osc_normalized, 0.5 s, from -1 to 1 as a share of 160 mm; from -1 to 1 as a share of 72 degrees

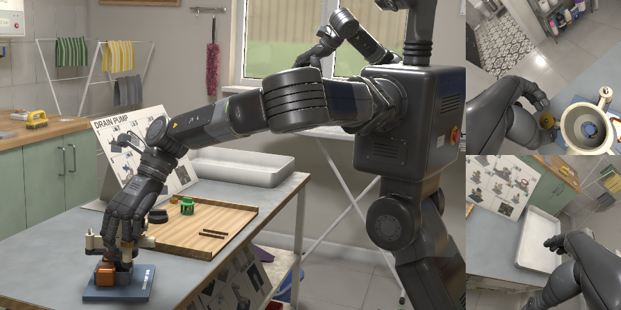R 392 -189 370, 0 0 -100, 100 0 0, 96, tips 15 -12 123, 21 106 124, 4 106 125, -13 107 122, -28 104 102. L 298 634 125, 12 -7 -99, 10 -99 8, 36, tips 14 -19 125, 23 -70 125, 6 -70 126, -10 -40 66, -21 -39 60. Base. Camera -451 1283 539, 59 -77 -23, -79 -61 4

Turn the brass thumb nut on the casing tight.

[0.002, 0.000, -0.001, 0.000, 0.000, 0.000, -1.00, 0.000, 0.000, 0.000, 0.000, 0.000, 0.000, 0.000, 0.000, 0.000, 0.000, 0.000, 0.000, 0.000, 0.000, 0.000, 0.009, -0.056, 0.022, 0.000, 0.000, 0.000, 0.40, 0.008, -0.003, 0.000, 0.000, 0.014, 0.006, 0.000, 0.037, 0.000, 0.000, 0.000, 0.000, 0.000, 0.000, 0.000, 0.000, 0.000, 0.000]
